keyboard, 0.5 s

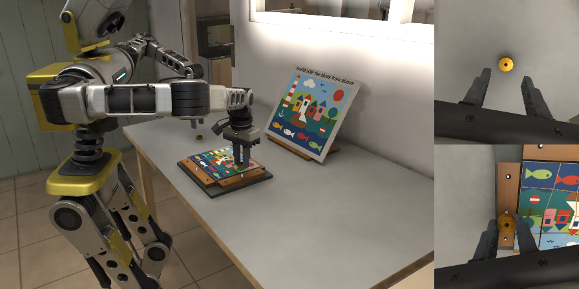R 52 521 983, 0 100 0, -70 0 71, 25. L -105 527 1353, 0 100 0, -47 0 -89, 46. Base. Camera 601, -2 42 91, 100 5 0

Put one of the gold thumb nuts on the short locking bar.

R> f22 x6
